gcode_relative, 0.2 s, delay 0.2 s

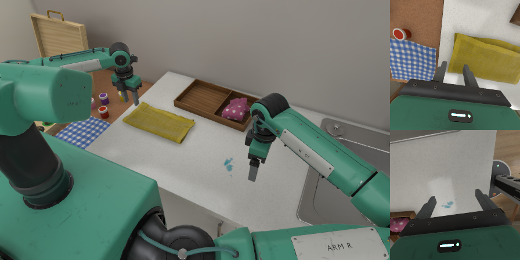R 463 -277 122, -1 0 -100, -100 -2 1, 100. L 589 294 81, -1 0 -100, 1 -100 0, 42. Base. Camera -50 -343 757, 62 33 -71, 45 -89 -3

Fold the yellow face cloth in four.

T2 G91 G1 X0.7 Y-1.2 Z-16.4 A-3.1 B-0.1 C-0.5 S41.8
